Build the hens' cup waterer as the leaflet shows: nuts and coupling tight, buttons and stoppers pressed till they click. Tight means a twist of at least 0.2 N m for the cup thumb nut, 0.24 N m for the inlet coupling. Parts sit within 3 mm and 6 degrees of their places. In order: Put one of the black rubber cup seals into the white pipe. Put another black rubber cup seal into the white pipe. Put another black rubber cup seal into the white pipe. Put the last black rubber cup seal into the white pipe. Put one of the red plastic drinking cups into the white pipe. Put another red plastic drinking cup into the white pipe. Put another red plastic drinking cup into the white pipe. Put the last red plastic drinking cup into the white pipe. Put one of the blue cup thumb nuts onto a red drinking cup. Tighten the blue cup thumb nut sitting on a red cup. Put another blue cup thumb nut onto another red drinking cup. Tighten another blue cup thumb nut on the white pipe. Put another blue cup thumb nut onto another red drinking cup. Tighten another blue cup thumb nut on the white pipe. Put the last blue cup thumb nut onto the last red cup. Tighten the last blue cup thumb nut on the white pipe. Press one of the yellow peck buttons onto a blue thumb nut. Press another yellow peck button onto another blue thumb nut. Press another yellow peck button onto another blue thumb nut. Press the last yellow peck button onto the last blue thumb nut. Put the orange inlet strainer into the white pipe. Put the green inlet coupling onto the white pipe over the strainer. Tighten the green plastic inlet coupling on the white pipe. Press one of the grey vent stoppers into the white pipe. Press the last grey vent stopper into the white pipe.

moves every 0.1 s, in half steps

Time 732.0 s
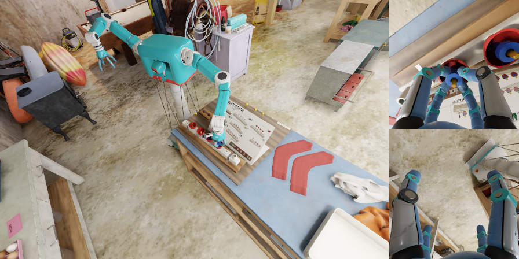C551 R303650563500600499583499445126t500427623i572500623m500572623r428500623e306595636 L512723400500600500419500559020t500517622i516500623m500484622r484500622e525654470

L500496500500540500500i477501487r522501487
L500496500500528500500i477501487r522501487
L500496500500522500500i477501487r522501487
L500496500500520500500i477502487r522502487
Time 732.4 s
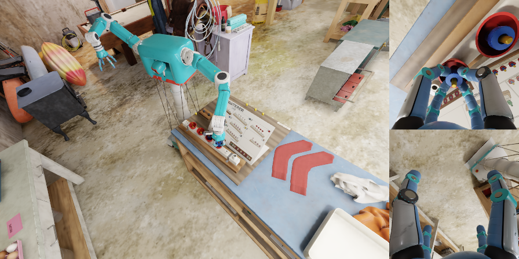C551 R303650563500600499583499445126t500427623i572500623m500572623r428500623e306595636 L512723400500600500435500576020t500517622i517500623m500483622r484500622e524654470

L500498500500494500500i477502487r522502487
Li477502487r522502487
Li477502487r522502487
Li477502487r522502487
Li477502487r522502487
Lt500491496i486501493m500512494r514501493
Lt500498499i497500499m500502499r503500499
Lt500501500i501500500m500499500r499500500
Lt500503500i502500500m500498500r498500500
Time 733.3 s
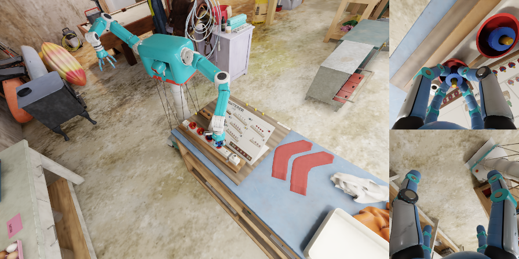C551 R303650563500600499583499445126t500427623i572500623m500572623r428500623e306595636 L512723400500600500432500573022t500518623i517500623m500482623r482500623e524654470

Lt500504500i503500500m500497500r497500500
Lt500506500i507500500m500494500r494500500
Lt500506500i507500500m500493500r493500500
Lt500504500
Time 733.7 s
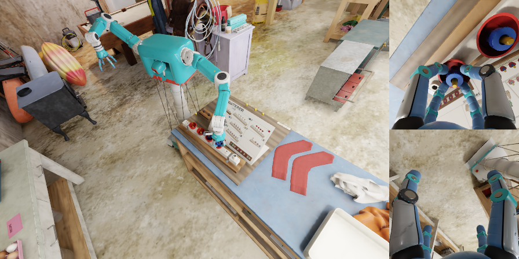C551 R303650563500600499583499445126t500427623i572500623m500572623r428500623e306595636 L512723400500600500433500574031t500523623i521500623m500479623r478500623e524654470

Lr497500500
hold
L500488502
L502466502
